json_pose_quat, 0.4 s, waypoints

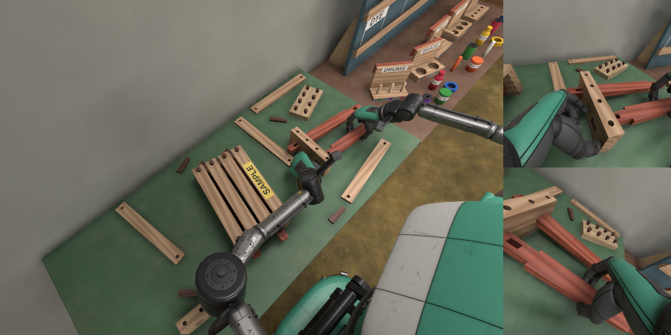R 453 -487 35, 0 6 -100, 100 -8 -1, 32, tips 13 22 124, 23 69 125, 6 69 125, -10 43 56, -22 42 51. L 472 -276 46, -7 -64 -77, -100 10 0, 37, tips 13 -11 125, 15 -82 125, 6 -44 74, -10 -41 66, -21 -39 59. Base. Camera 230 175 828, 41 -32 -85, -68 -73 -6
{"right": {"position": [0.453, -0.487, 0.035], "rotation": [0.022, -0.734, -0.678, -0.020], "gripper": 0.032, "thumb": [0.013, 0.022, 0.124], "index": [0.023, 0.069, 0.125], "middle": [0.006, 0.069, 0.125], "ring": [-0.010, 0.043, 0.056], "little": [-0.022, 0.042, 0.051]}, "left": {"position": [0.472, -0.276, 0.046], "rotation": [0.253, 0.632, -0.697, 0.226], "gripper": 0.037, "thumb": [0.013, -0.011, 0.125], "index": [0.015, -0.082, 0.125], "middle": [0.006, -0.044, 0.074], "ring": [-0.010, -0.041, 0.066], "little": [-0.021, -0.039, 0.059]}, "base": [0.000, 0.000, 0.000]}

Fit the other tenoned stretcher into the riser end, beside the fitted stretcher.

{"right": {"position": [0.453, -0.475, 0.038], "rotation": [0.015, -0.737, -0.675, -0.024], "gripper": 0.017, "thumb": [0.019, 0.058, 0.112], "index": [0.021, 0.050, 0.120], "middle": [0.006, 0.052, 0.119], "ring": [-0.011, 0.042, 0.056]}, "left": {"position": [0.471, -0.278, 0.046], "rotation": [0.253, 0.631, -0.697, 0.228], "thumb": [0.017, -0.012, 0.125], "index": [0.016, -0.083, 0.126], "ring": [-0.010, -0.041, 0.065]}}
